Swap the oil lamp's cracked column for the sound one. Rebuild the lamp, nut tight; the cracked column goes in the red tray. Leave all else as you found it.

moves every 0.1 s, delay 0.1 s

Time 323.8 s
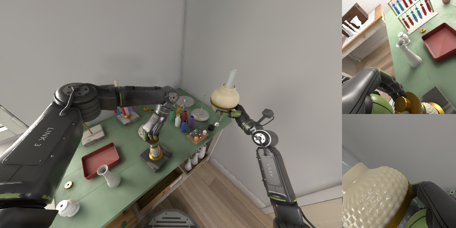C543 R565593363420511558559500581072t514505624i523592625m505593625r490543556l478541551e589623246 L476614334500600500569501572021t515471624i524435626m506435625r490460565l479461558e436548313 E501543

L499499498500466500500r500500497l501500497
L499499498500452500500r500500497
L499498499500446500500t501491498i499506499r500500497l500500498e474506495
L499498499500444500500r500500497l500500498
L499498498500444500500e460502489
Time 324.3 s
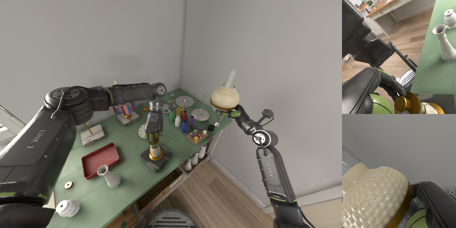C543 R565594362420511558559500581072t514505624i523592625m505593625r490543556l478541551e589623246 L476614334499600500503500600021t515471624i524435626m507435626r490460560l479461554e429550312 E501543

L499498498500444500500t501489497i499507498m499507497r500499497l500499498
L499498499500444500500t501491498i499505498m499506498e455498482
L499498499501444500500
L499498499501444500500t501490497r500499499l500499499e457490475
L500498499500447499500t501489497i499506498
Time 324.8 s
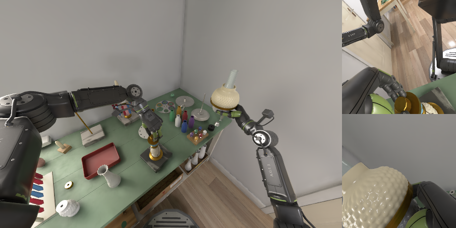C543 R566593362420511558559500581072t514505624i523592625m505593625r490543556l478541551e590623246 L476614334499600500411499545021t515471624i524436625m506435625r490459557l479459552e401548301 E501543

L500498499500450499500t501487496i499507498r499499499l500499499e474480479
L500498500501456500500t501488497r499499499
L500498500501466500500t501490497i499505499
L500498499500474499500t501491498m500505498r500498499
L500498499500477500500e509470498
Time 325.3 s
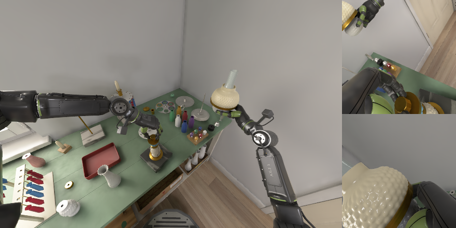C543 R566594363420511558559500581072t514505624i523592625m505593625r490543556l478541551e590623246 L476614334500600500402500479021t515471624i525436625m506436625r490458556l478458551e394539294 E501543

L501499499500477500500e521457501
L500499499500478500500
L499498499500481500500t501489497e524466501
L499499498499484500500
L500499498499484500500
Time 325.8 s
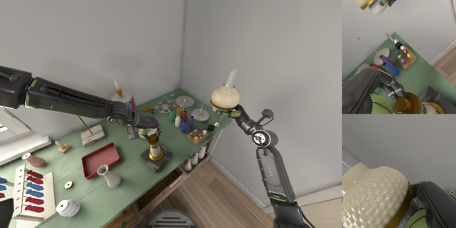C543 R565594363420511558559500581072t514505624i523592625m505593625r490543556l478541551e589623246 L476614334500600500419500442021t515472624i524436625m506436625r490457556l478458551e402520293 E501543

L499498499500484500500e485523500
L499498499501484500500t502488497
L500498499501484500500t502490498m500504499e489524502
L500498499500479500500e491525504
L499499499500466500500
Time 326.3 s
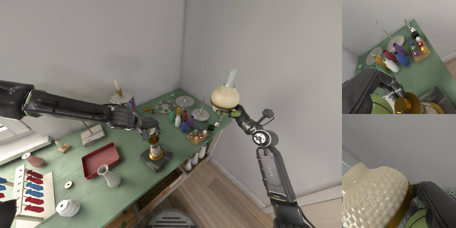C543 R566593363420511558559500581072t514505624i523592625m505593625r490543556l478541551e590623246 L476614334500600500441500419021t515472624i524436625m506436625r490457556l478458551e396532294 E501543

L499499499500454500500t501489497
L500499500500447500500e534507525
L500499500500445500500t501487496i498506498m500505498
L499499500500444501500t502486496m500506498e548505526
L499499499500443501500t503485496i499506498e550503522
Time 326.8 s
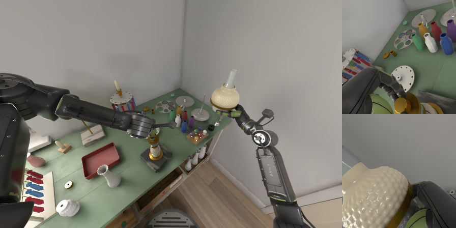C543 R566593363420511558559500581072t514505624i523592625m505593625r490543556l478541551e589623247 L476614334501600500530500405021t514472624i524437625m506436625r490457556l478458551e413537306 E501543

Rt508556483 L499499499500443501500e547501517
L499499499499444501500
L499499499499450501500e533501508
L499499499499458500500e528498505
L499499499500475500500
